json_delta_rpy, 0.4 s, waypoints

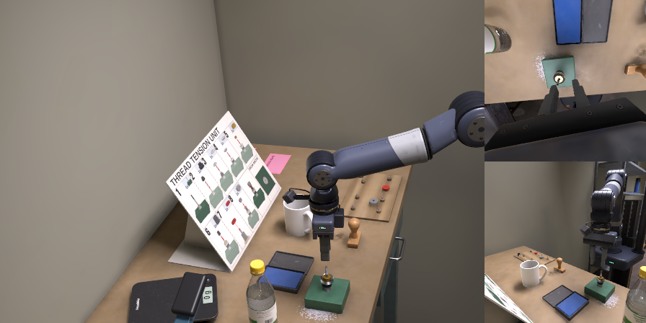R 546 239 136, 0 1 -100, 34 -94 0, 30. Camera 19 1376 1103, 47 -73 -49, -87 -49 -10

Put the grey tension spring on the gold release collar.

{"arm": {"position": {"x": 36.5, "y": -160.2, "z": 7.5}, "rotation": {"roll": 0.6, "pitch": -1.8, "yaw": -1.5}}}
